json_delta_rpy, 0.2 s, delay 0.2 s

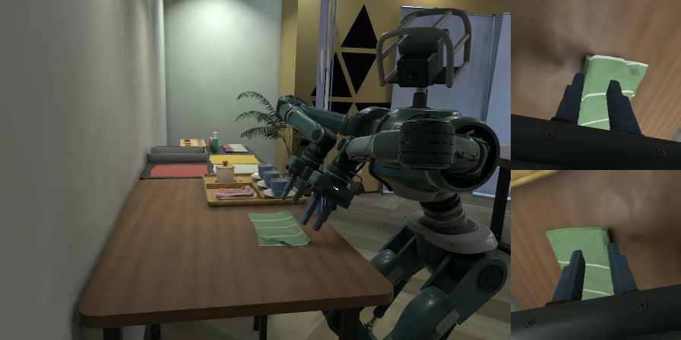R 377 -86 853, 47 -1 -88, -88 0 -47, 27. L 379 134 852, 47 1 -88, 88 0 47, 27. Base. Camera 693 1033 1185, -18 -96 -21, -98 18 2

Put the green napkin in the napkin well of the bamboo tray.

{"right": {"position": {"x": 0.0, "y": 0.4, "z": 9.7}, "rotation": {"roll": -0.8, "pitch": 0.9, "yaw": 1.4}, "grip": 0.31}, "left": {"position": {"x": -4.3, "y": 4.3, "z": 10.8}, "rotation": {"roll": 0.6, "pitch": 0.2, "yaw": -1.1}, "grip": 0.32}}
